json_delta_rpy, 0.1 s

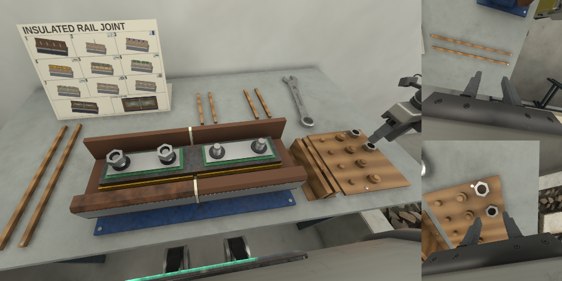R 337 -556 66, 0 0 -100, 0 -100 0, 46. L 301 440 231, -1 0 -100, -100 0 1, 44. Base. Head -8 53. Camera 114 -10 442, 60 -8 -79, -14 -99 0

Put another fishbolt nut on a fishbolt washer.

{"right": {"position": {"x": 0.3, "y": -1.1, "z": -7.7}}}
